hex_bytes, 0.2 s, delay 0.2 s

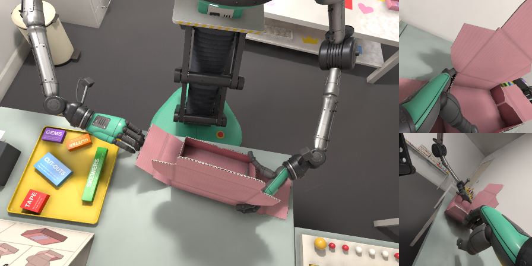R -128 696 293, 49 86 -15, 82 -51 -25, 35, tips 15 22 125, 21 72 125, 4 72 125, -12 72 122, -27 74 109. L 198 710 183, -88 38 28, 24 -15 96, 96, tips 19 37 106, 23 -127 109, 4 -130 108, -14 -128 107, -33 -116 94. Base. Camera 1524, 9 90 42, 99 -10 0

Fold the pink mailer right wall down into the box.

7FD91883A8A97EC7F5A46800800800800800800800800800800800800800800800800800800800800800000800800800800800800800800800800800800800800800800800800
